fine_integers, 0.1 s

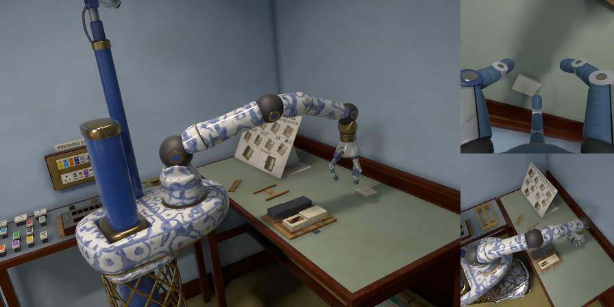R 660 -195 103, -1 0 -100, 25 97 0, 75, tips 0 -46 147, 39 23 147, -40 22 146. Base. Camera -424 -1153 760, 48 81 -34, 83 -55 -13
65970,-19495,10304,-3981,-31033,-8,7490,0,-4562,14652,3899,2281,14662,-3968,2238,14617,0,0,0

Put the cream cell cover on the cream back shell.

66614,-19668,10215,-3472,-31169,14,7477,0,-4594,14630,3927,2305,14666,-3979,2234,14610,-3,3,1
